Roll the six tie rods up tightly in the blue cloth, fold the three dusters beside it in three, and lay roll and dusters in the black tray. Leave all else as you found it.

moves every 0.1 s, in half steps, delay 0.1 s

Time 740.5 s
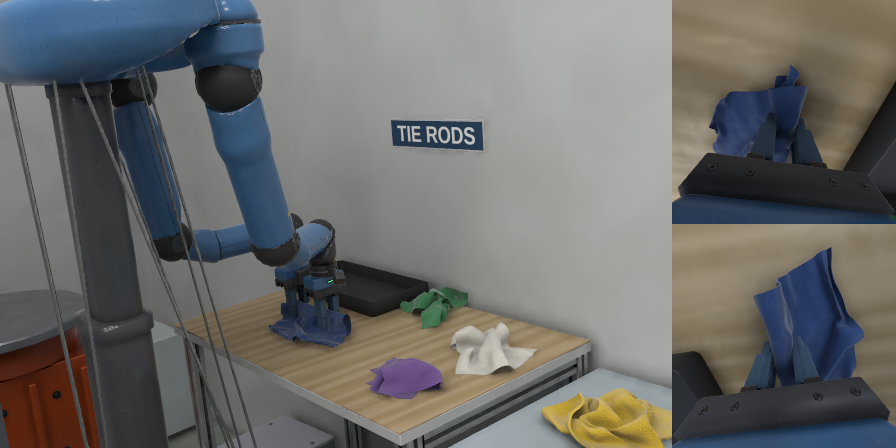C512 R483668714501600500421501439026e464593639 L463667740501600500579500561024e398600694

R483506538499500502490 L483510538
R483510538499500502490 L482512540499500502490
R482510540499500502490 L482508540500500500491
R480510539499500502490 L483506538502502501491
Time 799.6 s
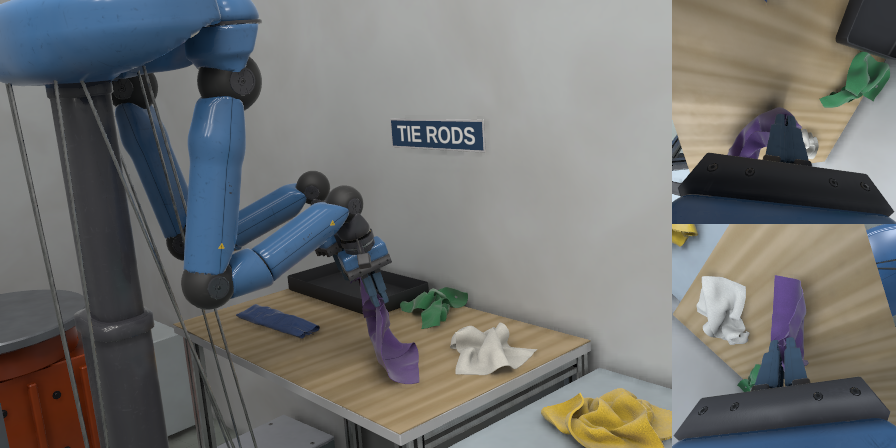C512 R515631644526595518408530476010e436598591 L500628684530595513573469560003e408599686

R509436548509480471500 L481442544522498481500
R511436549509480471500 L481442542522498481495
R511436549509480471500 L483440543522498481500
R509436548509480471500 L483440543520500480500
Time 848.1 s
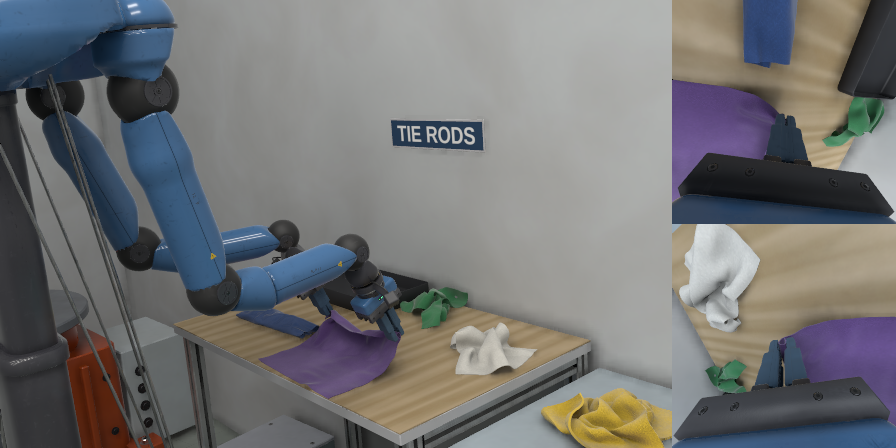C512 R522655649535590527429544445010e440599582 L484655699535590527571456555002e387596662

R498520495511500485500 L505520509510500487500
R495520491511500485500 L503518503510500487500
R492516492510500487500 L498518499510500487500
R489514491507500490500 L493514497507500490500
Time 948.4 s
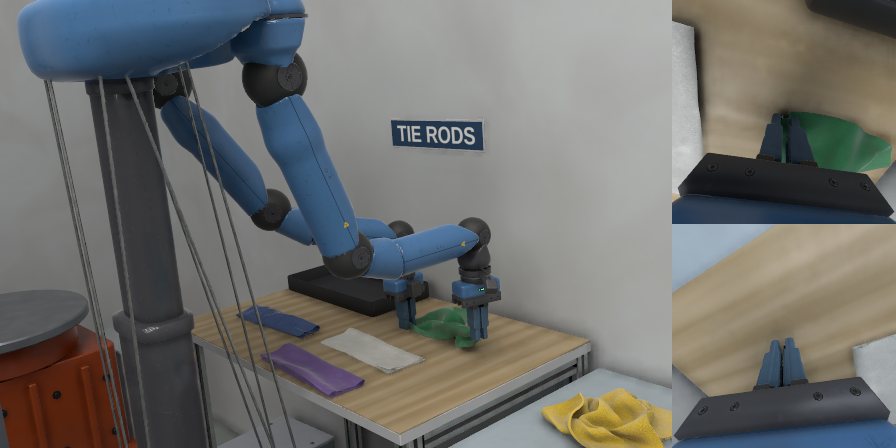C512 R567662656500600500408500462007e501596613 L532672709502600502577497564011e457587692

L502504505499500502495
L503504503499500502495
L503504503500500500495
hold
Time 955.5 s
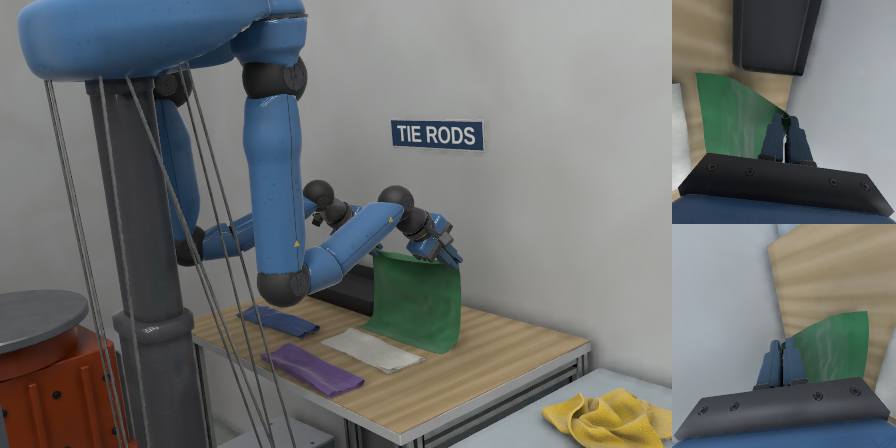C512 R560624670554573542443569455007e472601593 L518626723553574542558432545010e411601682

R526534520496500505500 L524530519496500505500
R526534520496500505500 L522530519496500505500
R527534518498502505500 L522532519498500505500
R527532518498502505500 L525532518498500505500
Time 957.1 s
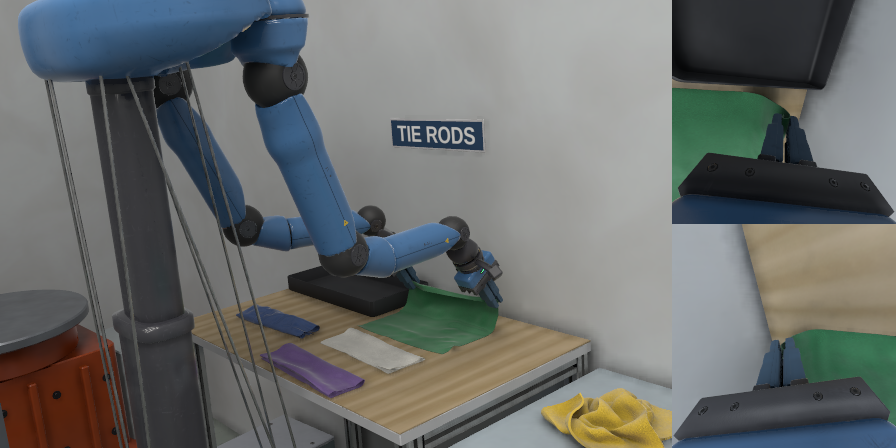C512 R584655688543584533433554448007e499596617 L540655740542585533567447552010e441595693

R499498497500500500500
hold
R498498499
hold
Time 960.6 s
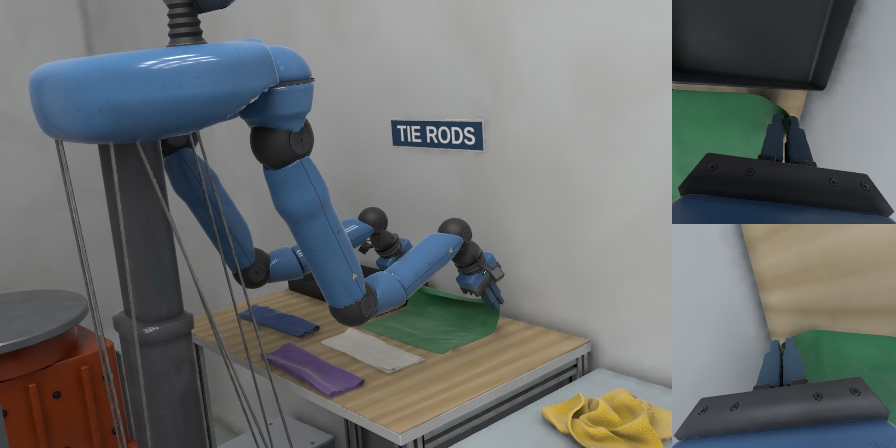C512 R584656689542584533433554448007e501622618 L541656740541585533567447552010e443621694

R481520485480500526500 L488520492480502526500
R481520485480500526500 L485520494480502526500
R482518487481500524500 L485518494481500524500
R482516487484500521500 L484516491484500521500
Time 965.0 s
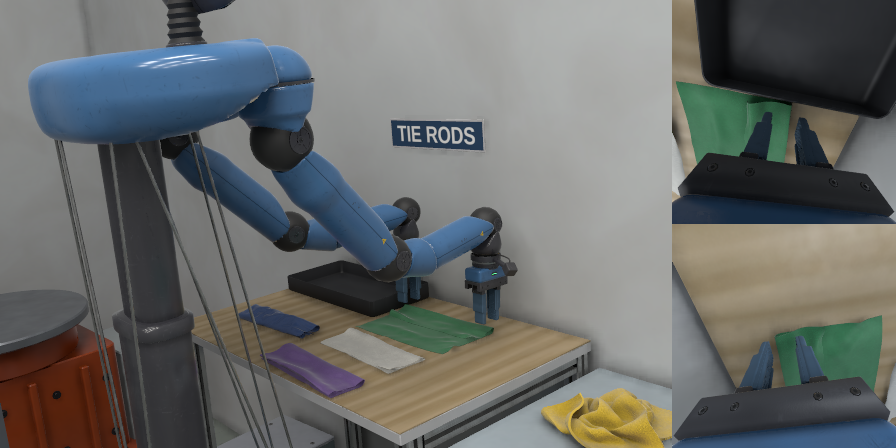C512 R577664687496600497421495438034e520607636 L536664738496600496579506561034e466604707

R497512501 L496512500
R497524503 L496524500
R496528505 L496528500
R496524505 L497524501
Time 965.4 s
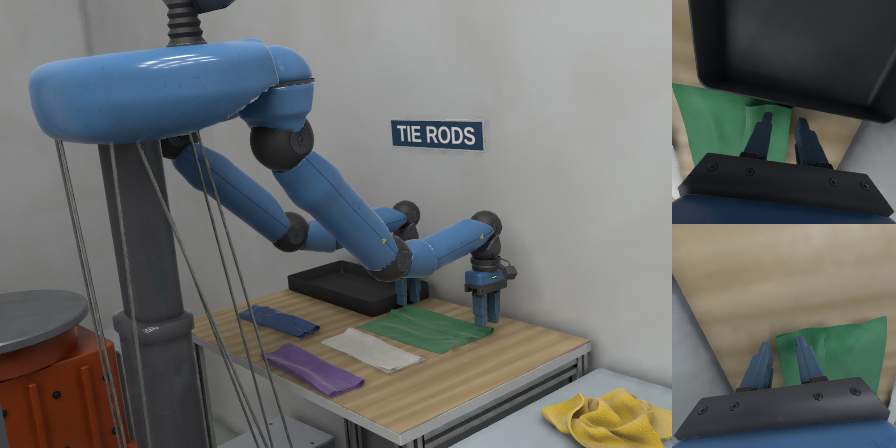C512 R577667688496600497421495438034e520607636 L535667738496600496579506561034e465604707

R497520501 L497520501
R498514499500500500494 L497514501501500498494
L498506499
R498502499500500500489 L496502498500500500489
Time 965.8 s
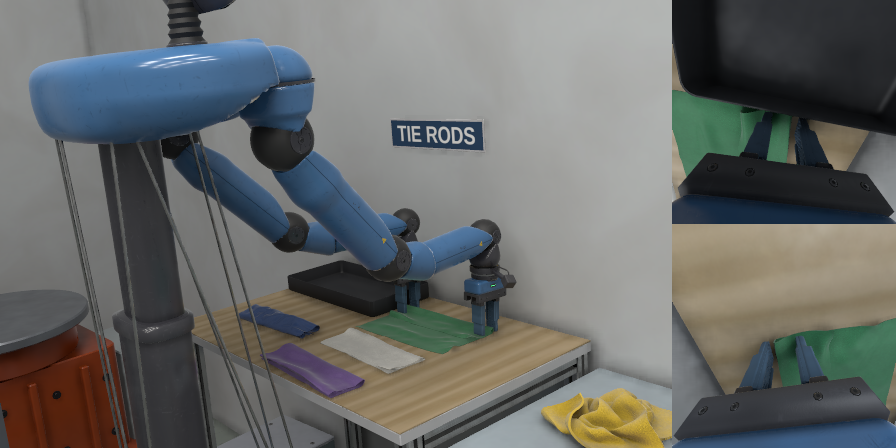C512 R577672688496600497421495438034e520606637 L535672739496600497579505561034e465605707

R499502497
R499502497500500500485 L498502499500500500496
R498502499
R496502498500500500496 L499502497500500500495
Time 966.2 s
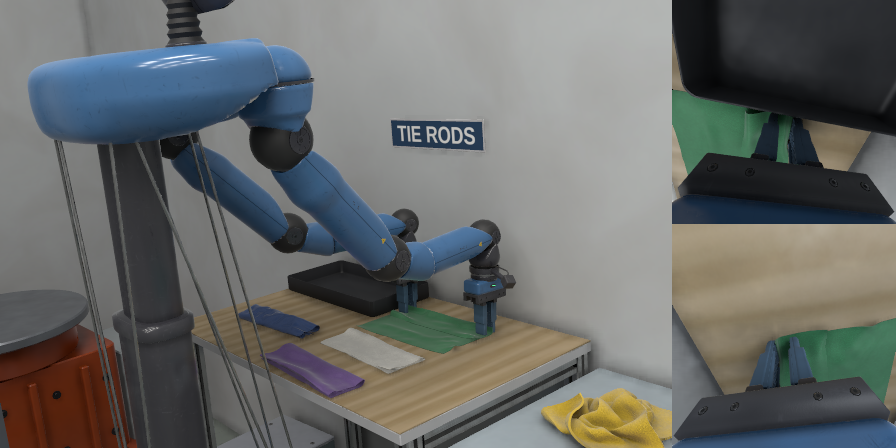C512 R576672688496600497421495438018e520607636 L534672738496600497579505561019e465605707

L497502497
R497502497499500502495 L497502497500500500495
L496502498
R497504497500500500497 L496502498499500502497
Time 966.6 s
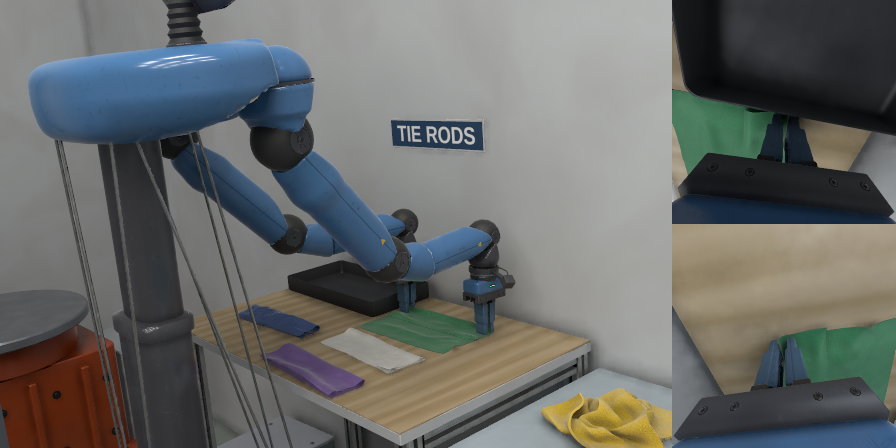C512 R576672688496600497421494438010e520607636 L534672738496600497579505561010e464606707

L496502498
R497506497 L497506497500500500500
R496504498 L497506497
R496504498 L497504497
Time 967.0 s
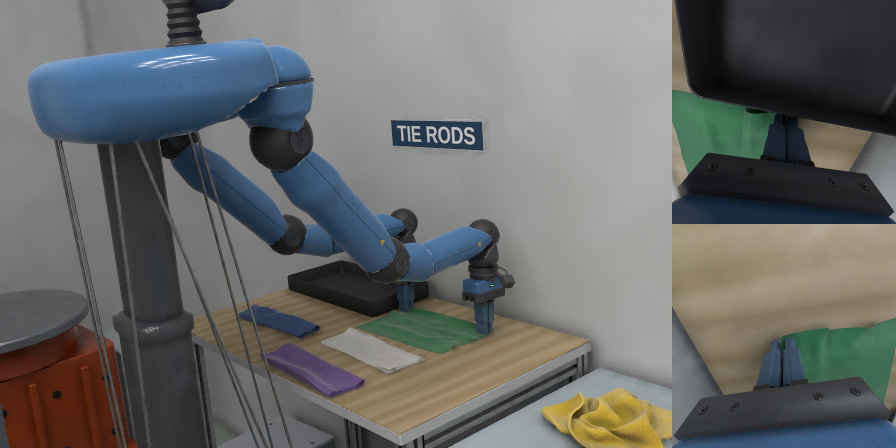C512 R576671687496600497421495438007e519607636 L534671738496600497579505561007e464606707

R497506497
hold
hold
hold
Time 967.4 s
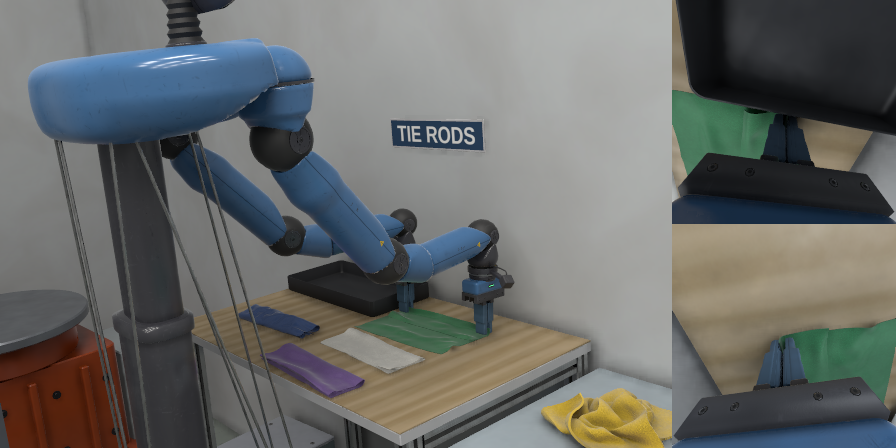C512 R575671687496600497421495438007e519608635 L534671738496600497579505561006e463606706

hold
R502496501 L504496502500500500500
R505488504501500498500 L507488503503500499500
R503482503504500495500 L505480502504500495500
R498476499505500494495 L500474500505500494495
R492470494507500490500 L492470494506500492500
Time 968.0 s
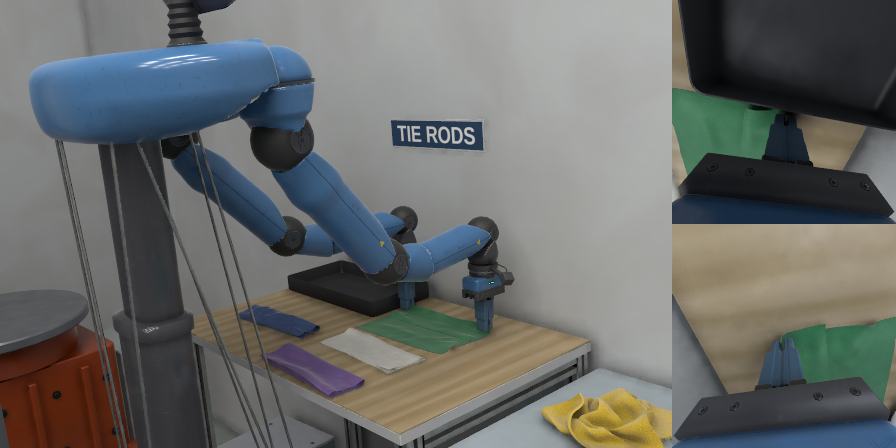C512 R576669688498600498421497438005e518609635 L535669738498600499579503561004e463607706

R487468490509500491500 L487468490507500490500
R487468490509500491500 L485470489509500489500
R487470490509500489500 L486470492509500489500
R485474489508500488500 L485474489507500490500
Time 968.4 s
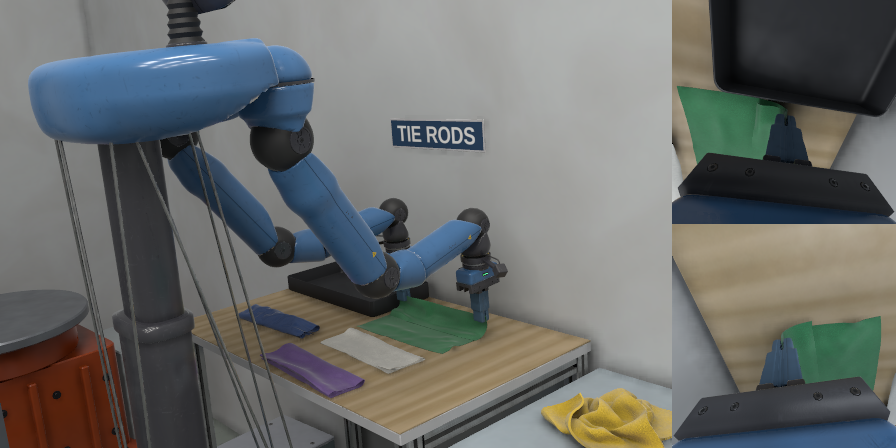C512 R574662686505600504421506438003e513614630 L532662737505600504579493561003e456613702

R483478488508500488500 L482478487507500490500
R481480485509500489500 L480480487509500489500
R479482484509500489500 L479484484510500487500
R477486483509500489500 L476486481509500489500
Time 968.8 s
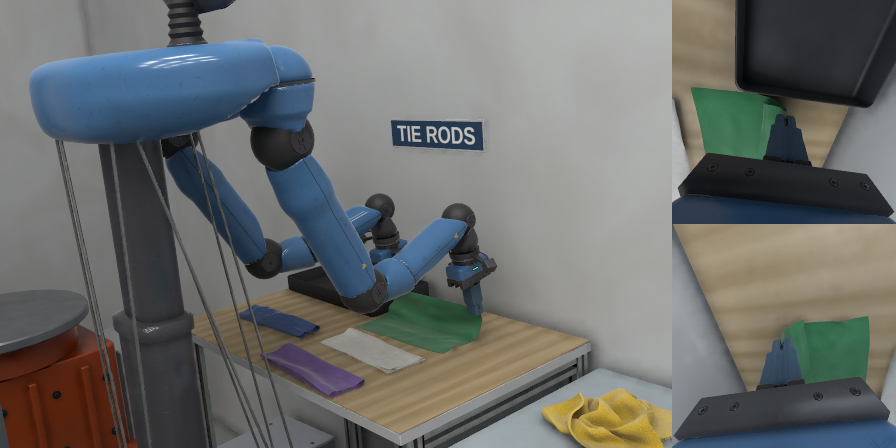C512 R570657683514598511423518439003e505619624 L529657734514598511578482560003e448618698

R477488483509500489500 L476488481509500489500
R478490481509500489500 L475490482509500489500
R478490481508500488500 L477490483509500489500
R477488483508500488500 L477488483508500488500
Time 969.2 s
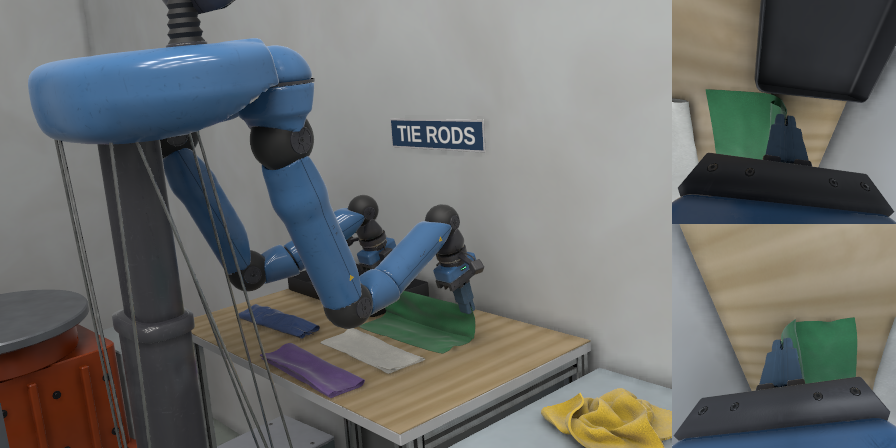C512 R565654679522596518425529441003e497624617 L523654730523596518576471558003e439623693

R480488487509500491500 L479490484507500490500
R489494491505500494500 L486494492505500494500
hold
hold
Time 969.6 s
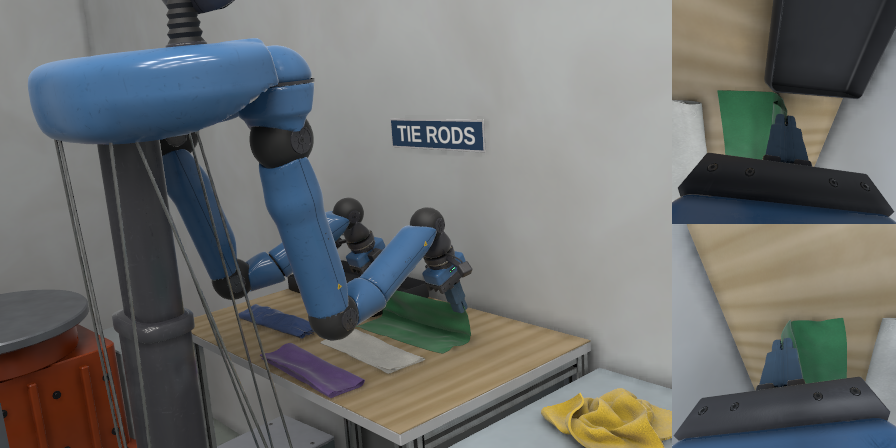C512 R561652676529593523427537443003e491626611 L519652727530593523573463557003e431625689

hold
hold
hold
R498498499
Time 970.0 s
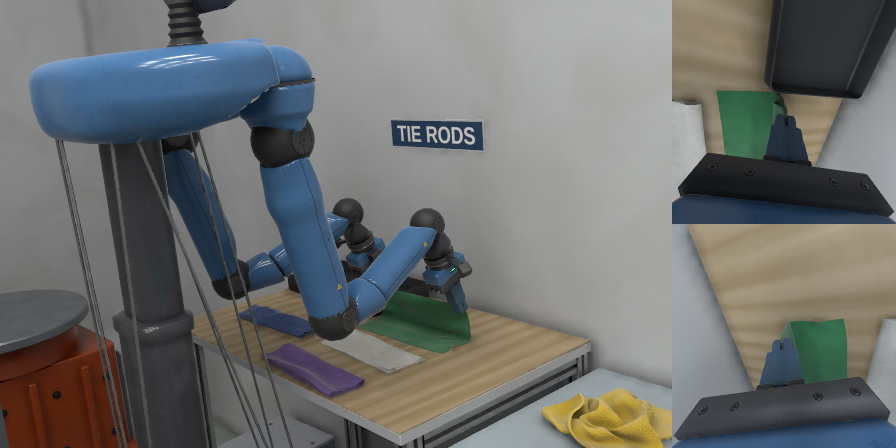C512 R561652676529593523427537443003e490626611 L519652727529593523573463557003e431625689

R498502499501500498500 L499502497501500498500
R500512500504500495500 L497512497504500495500
R500520500505500494500 L495520498505500494500
R498522499505500494500 L494522495505500494500
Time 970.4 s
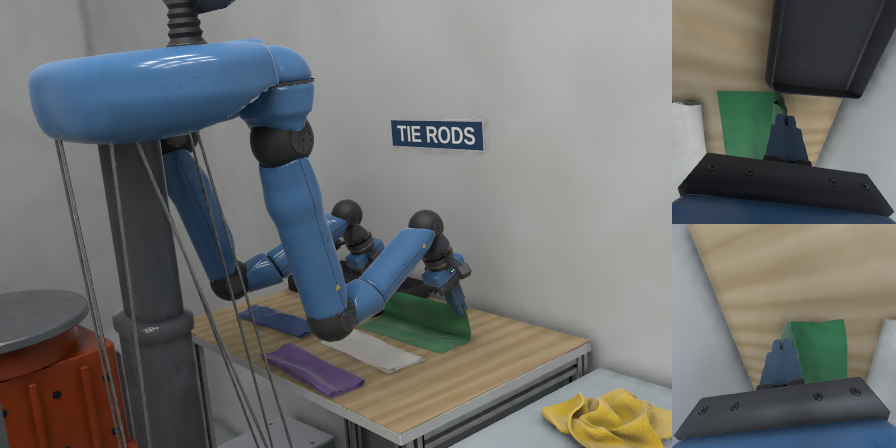C512 R561653676531592524428539443003e489626610 L519653727531592524573461556003e429626688

R496522498506500492500 L494522495506500492500
R495520498508500492500 L492522494506500492500
R492518494509500491500 L490518493506500492500
R489514491507500490500 L487514490509500491500
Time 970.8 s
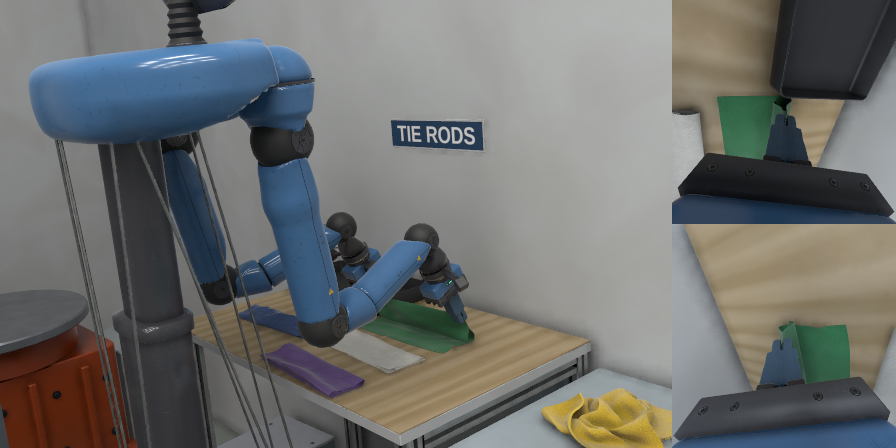C512 R560658676535589528430545445002e485627605 L517658726536589528571455555003e423627686

R485512489507500490500 L485510489509500489500
R483510488509500489500 L485508489508500488500
R483508488509500489500 L483510488507500490500
R485510489507500490500 L483512488509500491500
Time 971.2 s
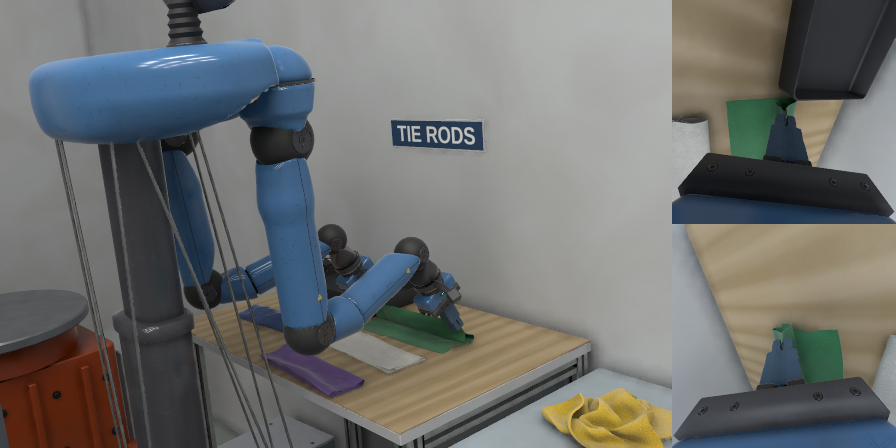C512 R558661674542585533433553448002e478628599 L514661723542584533567446552003e414628683

R486512487507500490500 L485510489509500491500
R486512487509500491500 L485510489507500490500
R485510489509500491500 L485512489507500490500
R485512489506500492500 L485512489506500492500
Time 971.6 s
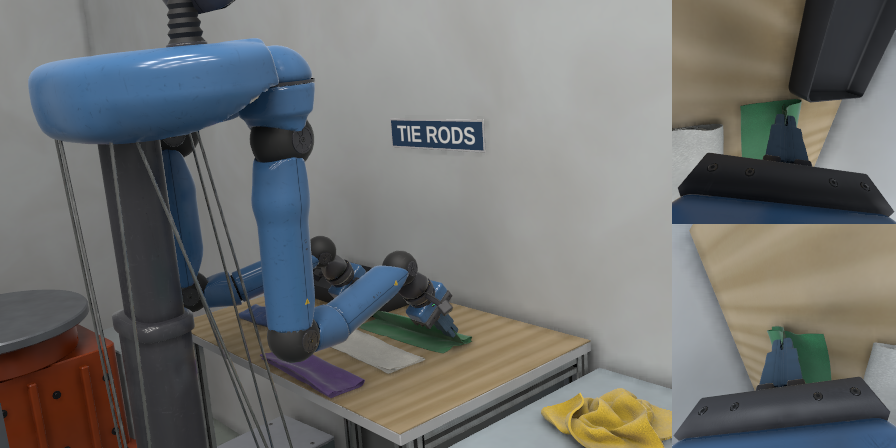C512 R554664671548579538438561451002e471628592 L511664721548579537563439548003e405628681

R485512489506500492500 L485512489506500492500
R485514489506500492500 L486514487506500492500
R485514489505500494500 L486514487505500494500
R485512489505500494500 L485512489505500494500
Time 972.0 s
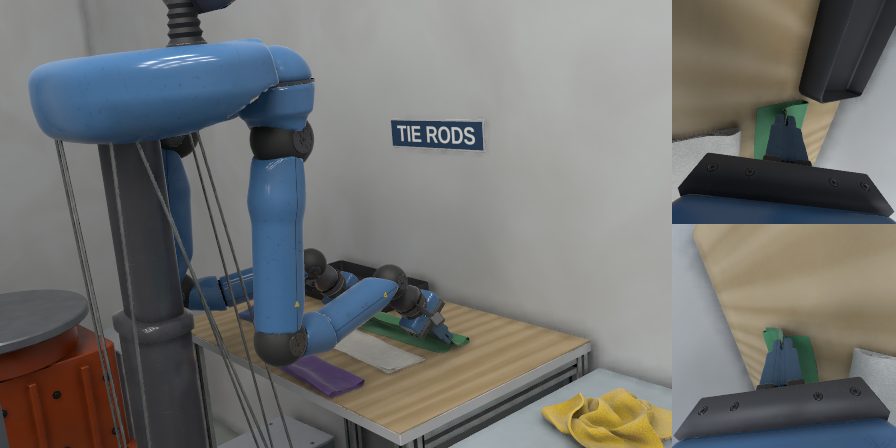C512 R551667669553574541442567454002e466627586 L508667718553574541559433545003e398627679

R487510490505500494500 L487510490505502494500
L494506495
hold
hold
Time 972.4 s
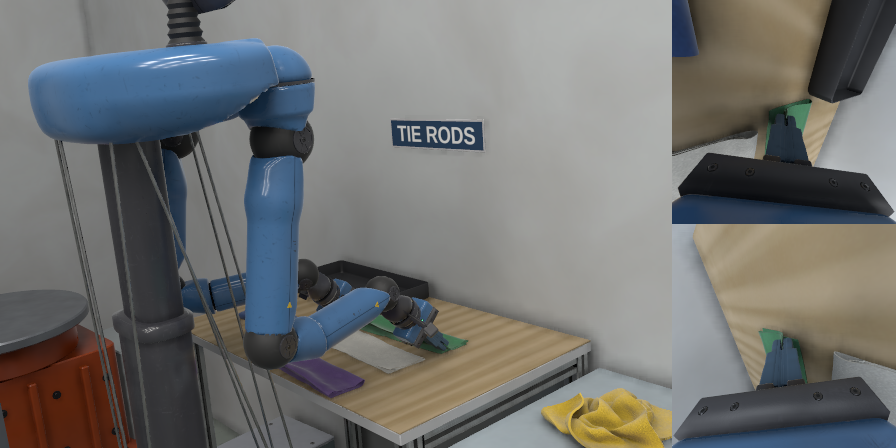C512 R548669667556571543444571456002e463626581 L505669716556571543556429543003e393627679

hold
R500500500
hold
L499498502500498500500
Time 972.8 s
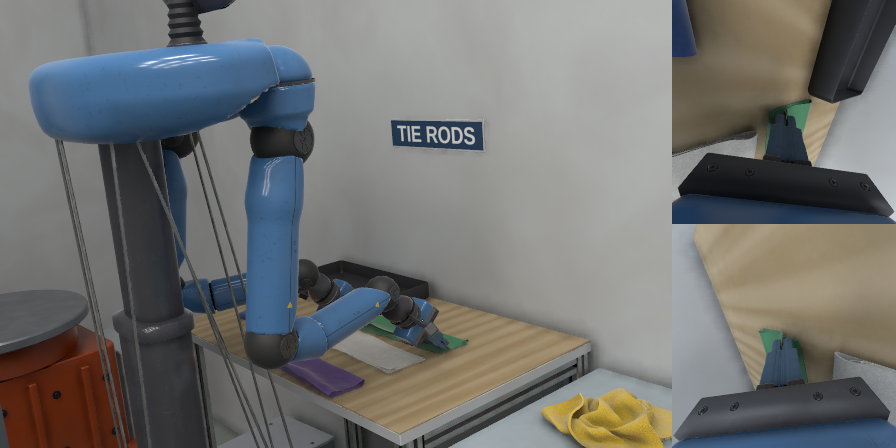C512 R549669667556571543444570456002e463626582 L505669716556571543556429543003e393627679

hold
L502500501
hold
hold
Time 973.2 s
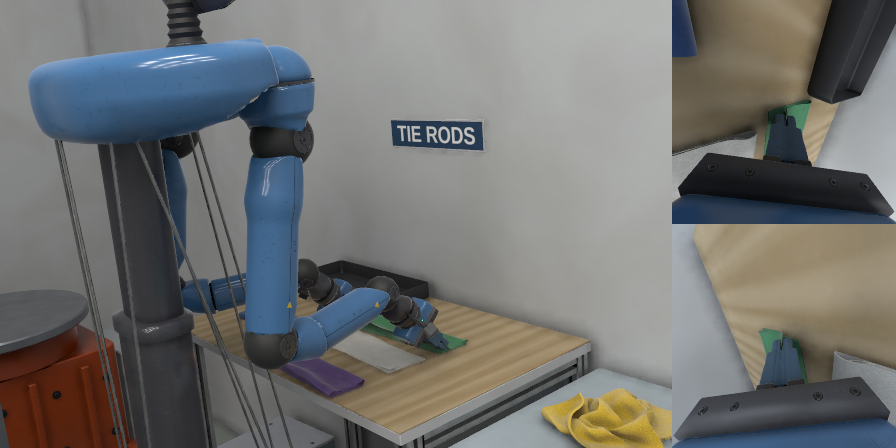C512 R548669667556571543444570456002e463626582 L505669717556571543556429543003e394627679

hold
R495500496 L495498496
R492498494500500500510 L492498494500500500510
R495496496500500500506 L495498498500500500506
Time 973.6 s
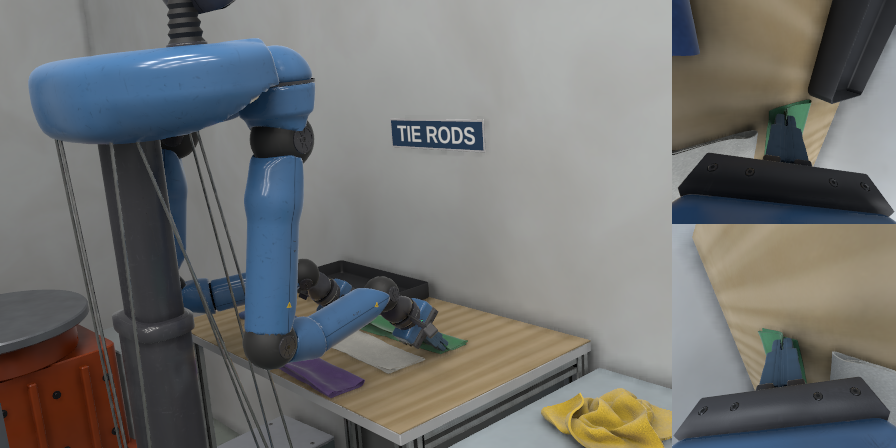C512 R548669666556571543444570456002e462626581 L505669716556571543556429543003e393627679

R500496500500500500513 L500496500500500500513
R502496501 L502494501
R504494502500500500513 L502494501500500500519
R500492500 L500492500
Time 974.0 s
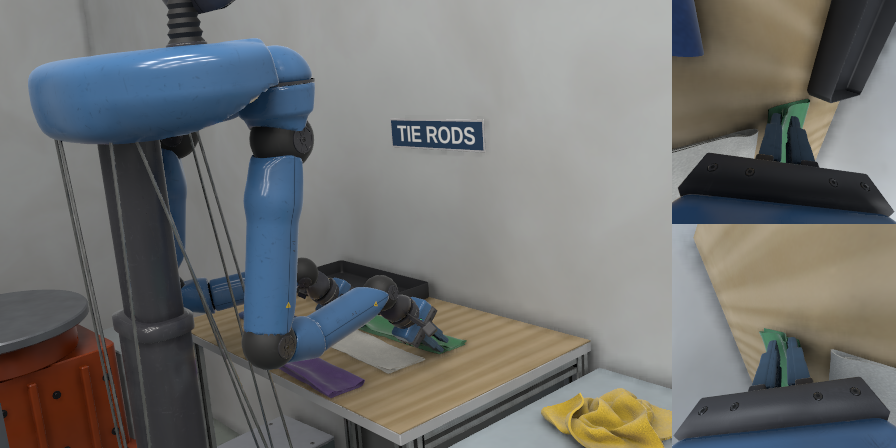C512 R548668666555571543444570456020e462626581 L505668716556571543556430543010e393627679

R495488498499500502504 L497488497500500500518
R488482492498500504500 L489484491498500504500
R483478488496500505504 L482478487496500505522
R479478488495500506500 L482476487495500506500
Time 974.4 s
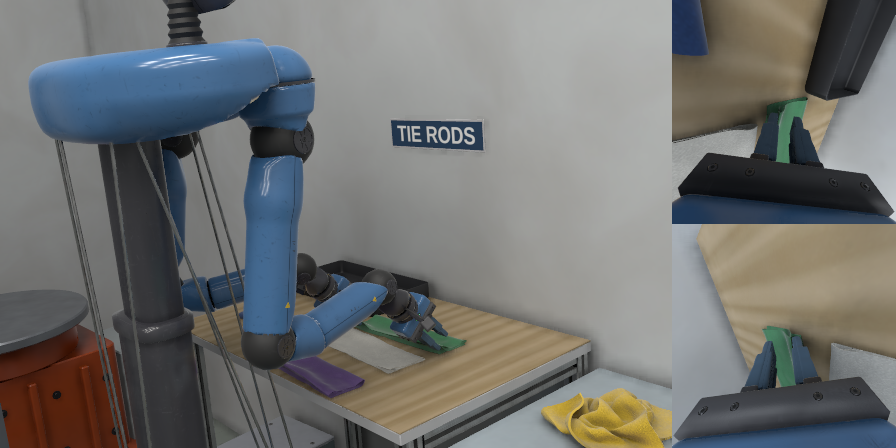C512 R546665665554573542443569455029e462626580 L503665715554572543557431544027e392627679

R474476495493500510504 L485476489491500509504
R466476511486500516500 L490476493486500518500
R462474527481500524504 L493476497482500525504
R457474533479500528500 L496474498480500526500
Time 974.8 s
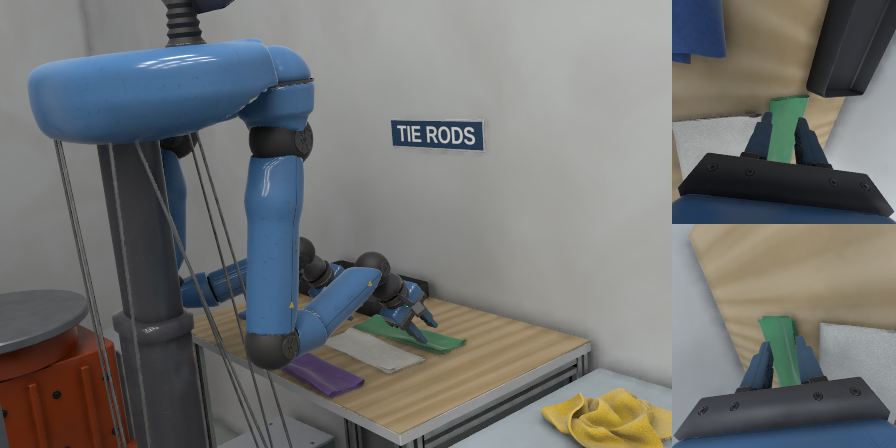C512 R539660665547581536436559450037e463626580 L500659712547581536564441550037e394627679

R456474535479500528503 L496474498479500528503
R458476530482500525500 L495476498482500525500
R466480522485500519500 L495478498485500519500
R481488513490500513500 L496486498491500511500
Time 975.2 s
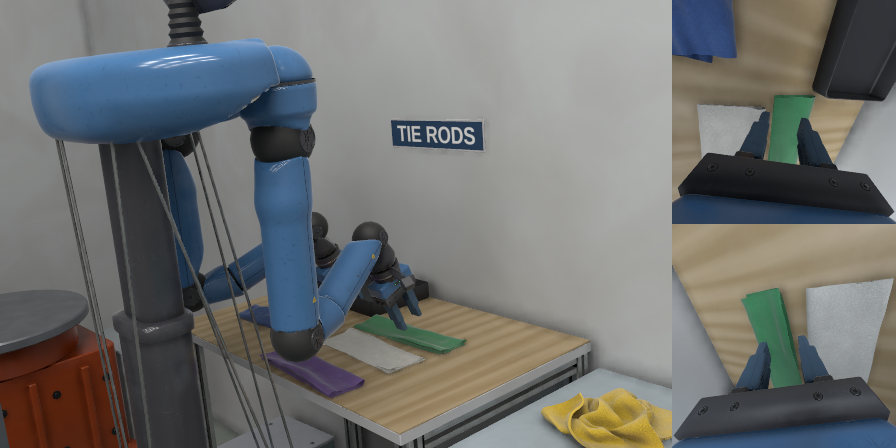C512 R530654672530592524427538443040e474628592 L499654712530592523573462556040e407628681

hold
hold
hold
hold
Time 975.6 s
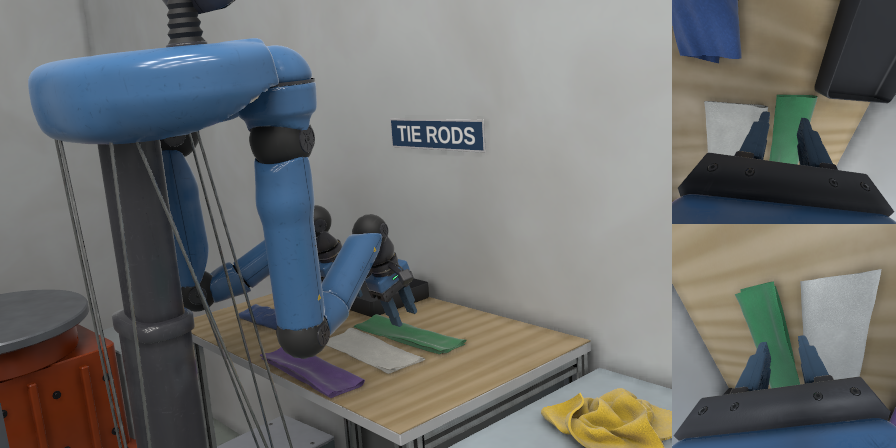C512 R529653673527594521426534442040e476628597 L499653712528594521574465557040e411628682

hold
B501503500
B501511500
B500523500
R496498505 B499534500
